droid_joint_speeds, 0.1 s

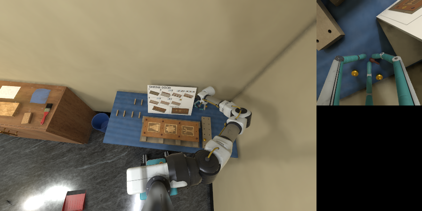R joints 66 56 -104 76 84 -54 9, 540 -489 11, 0 0 -100, 97 25 0, 20, tips 0 -17 199, 14 8 199, -15 8 199. Torso joints 531. Base. Camera 35 -19 1234, 43 -5 -90, -13 -99 0

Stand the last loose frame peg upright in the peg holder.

[0.01, -0.06, 0.02, -0.09, 0.04, -0.03, -0.14, 0.85, 0.000, 0.000, 0.000, 0.000, 0.000, 0.000, -0.012, 0.007, 0.006, 0.000, 0.000, 0.000, 0.00]
